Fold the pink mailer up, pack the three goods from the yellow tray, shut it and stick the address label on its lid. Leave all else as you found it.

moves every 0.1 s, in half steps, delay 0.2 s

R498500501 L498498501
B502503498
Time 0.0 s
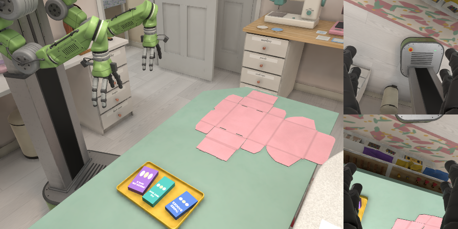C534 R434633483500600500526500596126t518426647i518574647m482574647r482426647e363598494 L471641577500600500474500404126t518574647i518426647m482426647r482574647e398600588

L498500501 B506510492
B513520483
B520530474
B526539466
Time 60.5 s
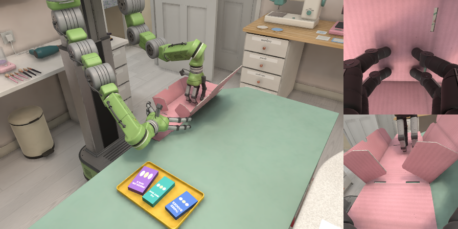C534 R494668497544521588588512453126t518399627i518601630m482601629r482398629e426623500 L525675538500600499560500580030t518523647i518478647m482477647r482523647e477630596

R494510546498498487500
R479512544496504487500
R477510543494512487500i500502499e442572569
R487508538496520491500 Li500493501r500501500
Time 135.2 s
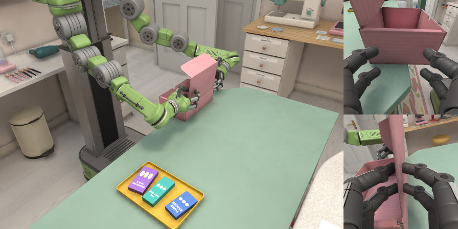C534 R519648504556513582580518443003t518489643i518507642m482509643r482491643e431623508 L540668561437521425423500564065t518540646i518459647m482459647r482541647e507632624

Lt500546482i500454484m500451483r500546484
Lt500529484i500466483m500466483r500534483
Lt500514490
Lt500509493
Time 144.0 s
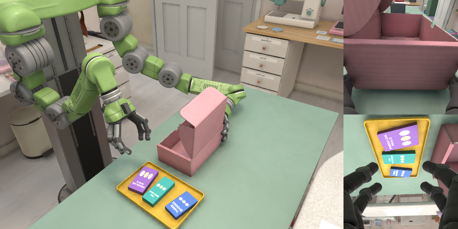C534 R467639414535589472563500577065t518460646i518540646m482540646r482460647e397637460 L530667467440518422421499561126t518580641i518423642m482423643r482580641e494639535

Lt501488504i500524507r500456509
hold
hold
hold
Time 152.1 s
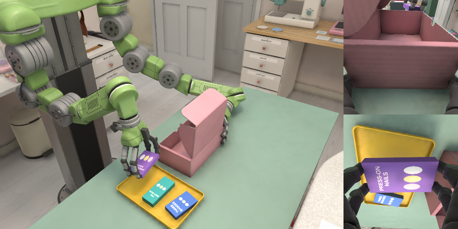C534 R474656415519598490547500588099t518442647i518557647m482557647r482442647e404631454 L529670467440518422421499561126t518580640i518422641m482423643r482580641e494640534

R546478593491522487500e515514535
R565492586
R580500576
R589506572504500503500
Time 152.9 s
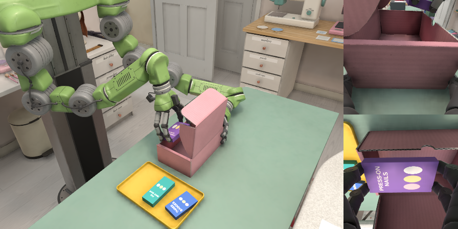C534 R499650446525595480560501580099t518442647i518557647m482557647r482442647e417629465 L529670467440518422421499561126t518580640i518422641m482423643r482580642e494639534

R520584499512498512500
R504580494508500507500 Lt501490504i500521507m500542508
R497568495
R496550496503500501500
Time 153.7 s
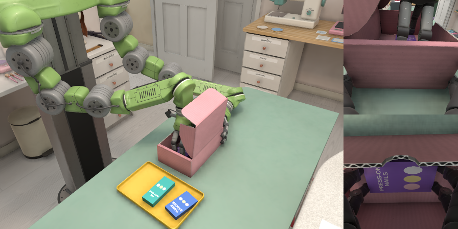C534 R512674450509599493560500580099t518442647i518557647m482557647r482442647e431629464 L529670467440518422421499561126t519580640i518422641m482423643r482580641e494639534

hold
Rt500509501i500487501m500486501r500515501
Rt501500500i500500501m500500501r500500501
Rt500499500i500501500m500501500r500499500
Rt500498500i500501500m500501500r500499500
Rt500498500i500501500m500501500r500498500
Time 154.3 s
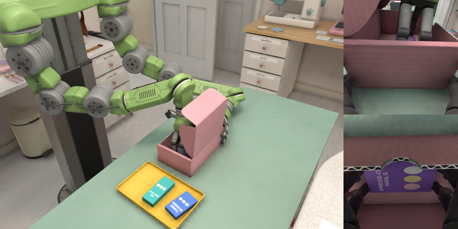C534 R512674450510599493560500580100t518441647i518558647m482557647r482441647e430629464 L529670467440518422421499561126t519580640i518422641m482423643r482580641e494639534

Rt500498500i500502500m500502500r500498500
Rt500494500i500507500m500507500r500493500
Rt500495500i500506500r500496500
hold
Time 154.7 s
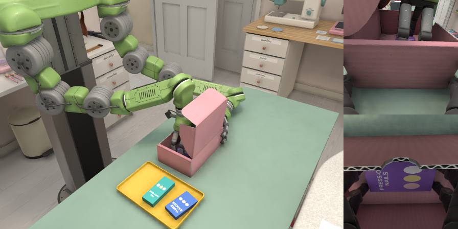C534 R512674450510599493560500580106t519438647i518560647m482560647r482438647e430629464 L529670467440518422421499561126t519580640i518422641m482423643r482580642e494639534

Lt499490504i500520507m500543508
hold
hold
hold
hold
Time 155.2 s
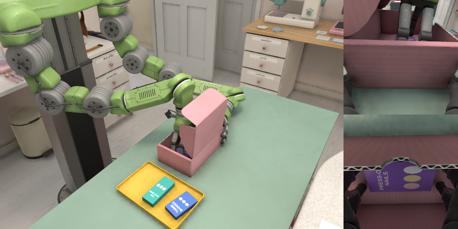C534 R512674450510599493560500580117t519433647i518566647m482566647r482434647e430629464 L529670467440518422421499561126t518580640i518422641m482423643r482580642e494639534

R497486499
R497466499
R496440500494500492500
R493418499487500482500
R489408501480500472500e470510517 Le502498499
R487404500475500468500e465520520 Le502496499
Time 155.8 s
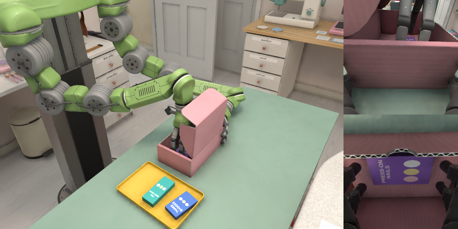C534 R512668450512599491560500580117t519433647i518566647m482566647r482434647e430627464 L530670467440518422421499561126t518580640i518422641m482423643r482580641e494639534

R469422500478506469500
R439450494487516473500
R412476485493526477500
R395484472497532477500
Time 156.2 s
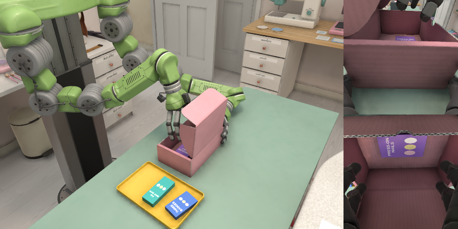C534 R509650449532592477561499580117t519433647i518566647m482566647r482434647e422630468 L530670468440518422421499561126t518580640i518422641m482423643r482580642e494639534

R396488451502530481500
R407494425506524490500
R431502405511516499500
R455512391513506509500
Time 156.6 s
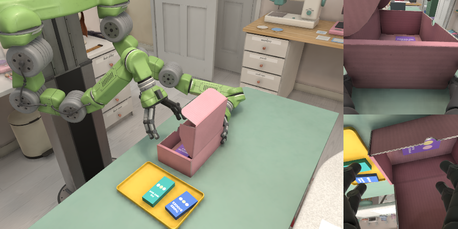C534 R490645444542585468574490567117t519433647i518566647m482566647r482434647e402638468 L529670468440517422421499561126t518580640i518422641m482423643r482580642e495639534

R474520384514494520500e528478453
R487526384517484530500e554464438 Le500504500
R499526394517478534500
R505526411515476535500 Lm500544508
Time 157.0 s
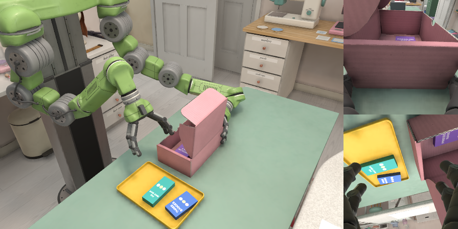C534 R480647423536589473577487563117t519433647i518566647m482566647r482434647e399637462 L529670468440518422421500561126t518580640i518422641m482423643r482580642e495639534

R506520435513476531500
R507514456511480526500
R504508476506486517500e533466472
Re513480489 Le502502499
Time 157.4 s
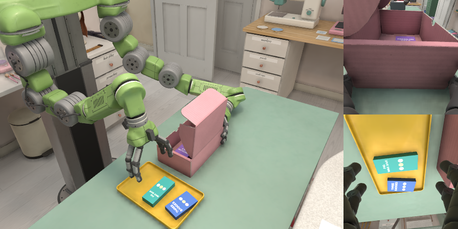C534 R481653404517598489568497574117t519433647i518566647m482566647r482434647e412626448 L529670467440518422421499561126t518580640i518422641m482423643r482580641e494639534

R497498499
hold
hold
R504520496
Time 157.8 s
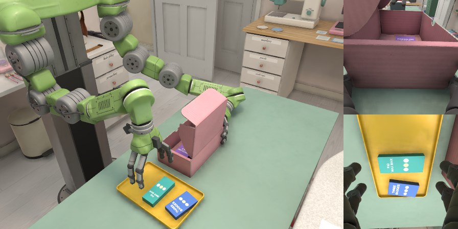C534 R481654401509599493563500578117t519433647i518566647m482566647r482434647e415621445 L529670467440518422421499561126t518580640i518422641m482423643r482580642e494639534

R513540489
R515554486
R513556487
R509558491
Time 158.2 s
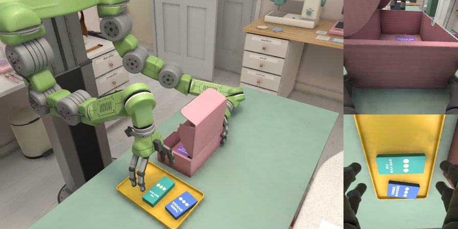C534 R482658401509599493563500578117t519433647i518566647m482566647r482434647e416624445 L529670467440518422421499561126t518580640i518422641m482423643r482580641e494640534

R504554494
R501546497
R500536500
R498520501
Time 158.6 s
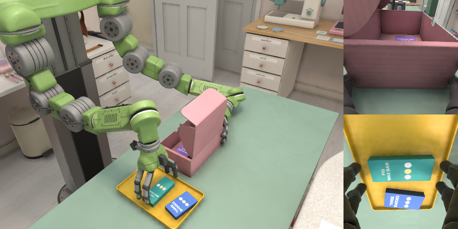C534 R485669398509599493563500578117t519433647i518566647m482566647r482434647e417630444 L529670467440518422421499561126t518580640i518422641m482423643r482580641e494640534

hold
hold
hold
Rt500506500i500495500m500496500r500505500
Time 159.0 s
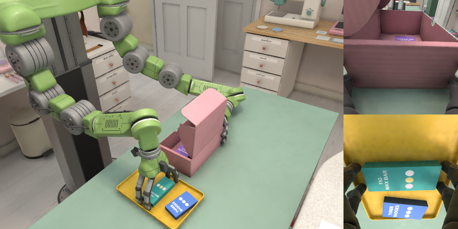C534 R485674398510599493563500578117t519433647i518567647m482566647r482434647e417633444 L529670467440518422421499561126t518580640i518422641m482423643r482580641e494639534

R498500501i500490500
Ri500495500m500496500r500505500
Ri500495500m500496500r500505500
Rt500498500i500501500m500496500r500499500
Rt500504502i500489502m500491502r500510502 Lt501490504i500519506m500545507
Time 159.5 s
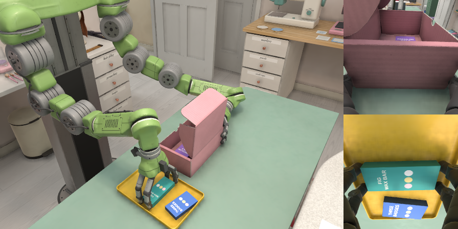C534 R485674398510599492563500578109t519438647i518562646m482563647r482438647e417633444 L529670467440518422421499561126t518580640i518422641m482423643r482580642e494640534

Rt500512502i500478502m500480502r500521502
Rt500520502i500469501m500471501r500531501
Rr500531501
hold
Rm500471501
hold
R498494501
R498484501
R497462499
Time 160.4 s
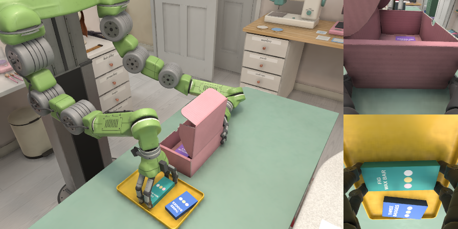C534 R485674398510599493563500578105t519439647i518560647m482560647r482439647e417632444 L529670467440518422421499561126t518580640i518422641m482423643r482580641e494640534

R497438499
R497436499
R498462501
hold
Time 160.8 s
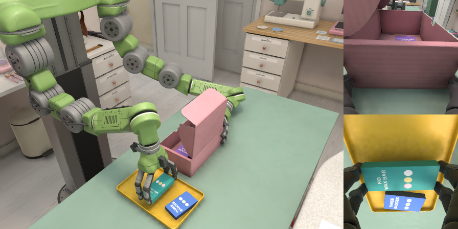C534 R485668398510599492563500578105t519439647i518559647m482560647r482439647e417629444 L529670467440518422421499561126t519580640i518422641m482423643r482580641e494639534

hold
hold
R494486519499498498500
R490470538496498496500
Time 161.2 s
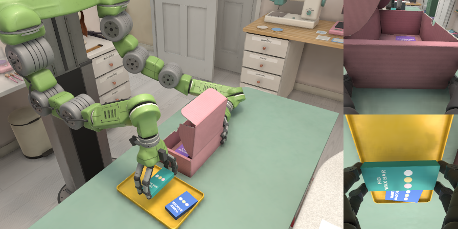C534 R485663398510599492563500578105t519439647i518559647m482560647r482439647e418626443 L529670467440518422421499561126t519580640i518422641m482423643r482580641e494640534

R486454558493498490500
R483446569489496487500
R483446582488496484500e460516551 Le502498499
R484452593487496482500e462530550 Le502496499
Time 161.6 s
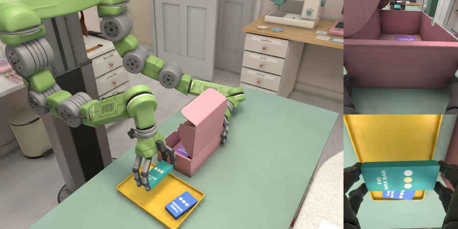C534 R484658405513599490562500578105t519439647i518559647m482560647r482439647e414626448 L529670467440518422421499561126t519580640i518422641m482423643r482580641e494639534

R484468599488498484500
R492484602491498487500
R531498599
R572504592
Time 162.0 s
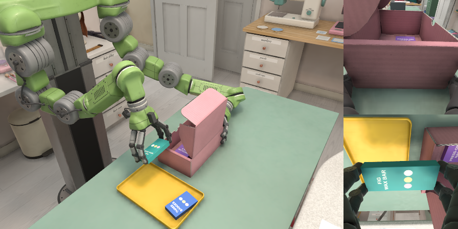C534 R481649420524595482560500580105t519439647i518559647m482560647r482439647e405632459 L529670467440518422421500561126t519580640i518422641m482423643r482580641e494639534

R602506584503500505500
R609512576506500508500
R604530558515500517500
R592550537520498523500
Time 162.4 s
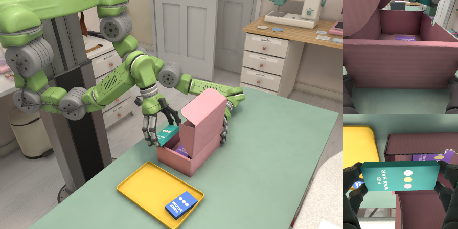C534 R490649439528594479560500580105t519439647i518559647m482560647r482439647e411630465 L529670468440518422421500561126t519580640i518422641m482423643r482580641e494639534

R557568516519498520500
R521578503512500512500
R499570498507500505500
R496550497
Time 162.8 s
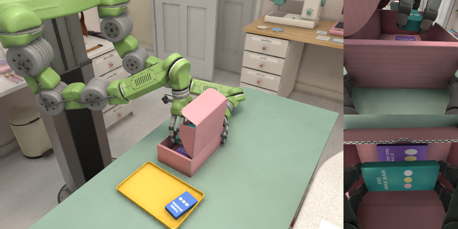C534 R511659450512599489560501580105t519439647i518559647m482560647r482439647e430622464 L530670467440518422421499561126t519580640i518422641m482423643r482580641e494639534

R497526499
hold
hold
hold
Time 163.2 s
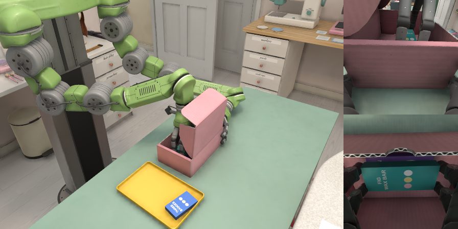C534 R512670450509599493560501580105t519439647i518559647m482560647r482439647e431626464 L529670467440518422421499561126t519580640i518422641m482423643r482580641e494639534

Rt500509501i500485501m500486501r500515501
R497500499t500499500i500500501m500500501r500500501
Ri500501500m500501500r500499500
Rt500499500i500501500m500501500r500499500
Rt500498500i500501500m500501500r500499500
Ri500501500m500501500r500499500
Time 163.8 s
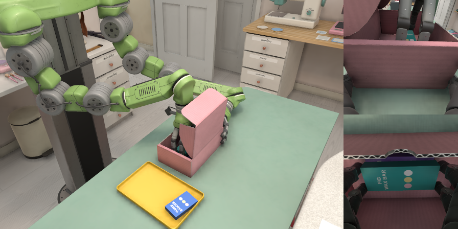C534 R512671450510599493560500580110t519436647i518562647m482562647r482437647e431626464 L530670468440518422421499561126t519580640i518422641m482423643r482580641e494639534

Rr500499500
Ri500501500
Rm500501500 Lt499490504i501519506m501546507r501451509
Ri500501500
R496488502i500501500
R496472502
R496450500496500493500
R493430499490500485500
R491438500488500484500
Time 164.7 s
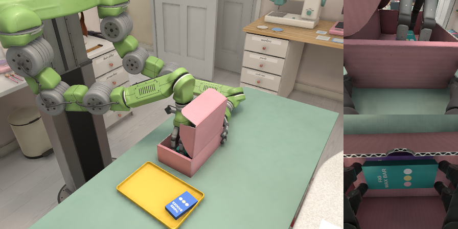C534 R511668450510599492560500580113t519435647i518564647m482564647r482436647e431625464 L530670468440518422421499561126t518580640i518423641m482423643r482580641e494639534

R493466499491500491500
R497490499
R500498500500500500500
hold
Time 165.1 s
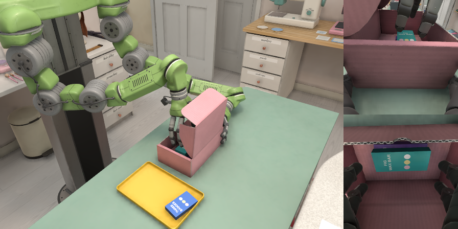C534 R511657450519597486560500580113t519435647i518564647m482564647r482436647e427624465 L529670468440518422421499561126t518580640i518423641m482423643r482580641e494639534

hold
R493468499488500484500t500503500i500498500m500498500r500503500
R481438498478500469500t500505500i500495500m500496500r500505500
R449440496480502468500
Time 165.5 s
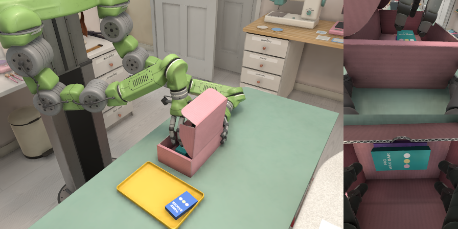C534 R511657450519597486560500580113t519435647i518564647m482564647r482436647e427624465 L529670468440518422421499561126t518580640i518423641m482423643r482580641e494639534

R418466492486504476500t500503500i500495500m500496500r500504500
R395484476490504480500m500497500r500503500
R387490460492506479500t500502500
R396496433493508481500t500499500m500499500
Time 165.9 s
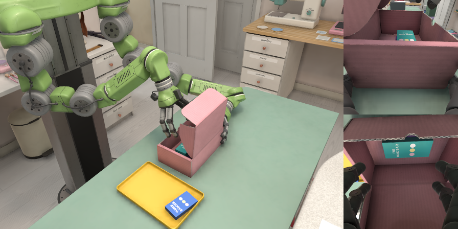C534 R503647449537589474560498580103t519440647i518559647m482560647r482441647e414632468 L530670468440518422421499561126t518580640i518423641m482423643r482580641e494639534

R415502410496510484500t500503500i500492501m500493501r500508501
R449510392503512492500t500501500i500499500m500499500r500501500
R479514381508512498500t500504500i500496500m500496500r500504500
R510514377512512507500t500500499i500504499m500502499r500496499
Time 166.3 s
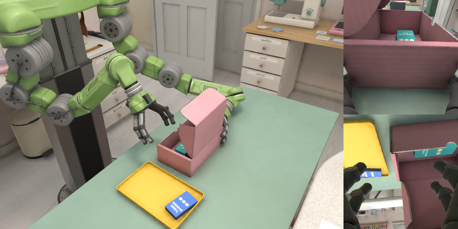C534 R485646439548582469563494578100t519441647i518557647m482558647r482443647e392641467 L529670468440518422421499561126t518580640i518423641m482423643r482580641e494639534

R534512378515510513500
R551510386517510521500i500503500r500497500
R559510395520510528500
R559508413522508531500m500501500
